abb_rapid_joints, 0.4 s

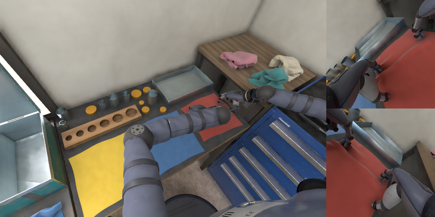R joints 72 73 -88 107 66 -42 24, 531 -334 15, 0 0 -100, 95 31 0, 65, tips 15 7 125, 24 87 125, 6 86 125, -10 40 66, -21 39 60. L joints 73 -4 -91 87 36 -92 95, 500 -136 15, 0 0 -100, -100 -8 0, 65, tips 15 -7 124, 24 -87 125, 6 -87 125, -10 -40 66, -21 -39 60. Torso joints 617. Base. Camera 170 213 665, 55 -26 -80, -33 -94 8
T_ROB_R: MoveAbsJ [72.3,73.3,-88.3,106.8,66.3,-42.1,24.0], vmax, fine, tool0;
T_ROB_R: g_MoveTo 65.0;
T_ROB_R: Set_thumb [14.9,6.7,124.7];
T_ROB_R: Set_index [23.6,86.9,125.3];
T_ROB_R: Set_middle [6.5,86.5,125.0];
T_ROB_R: Set_ring [-9.6,40.2,66.0];
T_ROB_R: Set_little [-21.3,39.2,59.7];
T_ROB_L: MoveAbsJ [72.7,-4.0,-91.1,86.9,36.0,-92.5,95.0], vmax, fine, tool0;
T_ROB_L: g_MoveTo 65.1;
T_ROB_L: Set_thumb [15.2,-6.7,124.3];
T_ROB_L: Set_index [23.8,-87.2,125.3];
T_ROB_L: Set_middle [6.0,-86.5,124.5];
T_ROB_L: Set_ring [-9.6,-40.3,66.2];
T_ROB_L: Set_little [-21.0,-39.3,59.6];
Set_torso [616.9];
Set_base [0.0,0.0,0.0];

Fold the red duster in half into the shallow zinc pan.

T_ROB_R: MoveAbsJ [72.2,73.3,-88.5,106.6,66.6,-42.1,23.8], vmax, fine, tool0;
T_ROB_R: g_MoveTo 42.4;
T_ROB_R: Set_thumb [14.9,17.9,124.5];
T_ROB_R: Set_index [23.6,74.9,125.3];
T_ROB_R: Set_middle [6.5,74.4,125.1];
T_ROB_R: Set_ring [-9.6,40.2,65.3];
T_ROB_R: Set_little [-21.2,39.2,59.8];
T_ROB_L: MoveAbsJ [72.5,-4.1,-91.1,86.5,36.4,-92.3,94.9], vmax, fine, tool0;
T_ROB_L: g_MoveTo 40.9;
T_ROB_L: Set_thumb [15.3,-18.7,124.3];
T_ROB_L: Set_index [23.9,-75.0,125.3];
T_ROB_L: Set_middle [6.2,-74.6,125.6];
T_ROB_L: Set_ring [-9.7,-40.5,65.5];
T_ROB_L: Set_little [-21.6,-39.3,59.1];
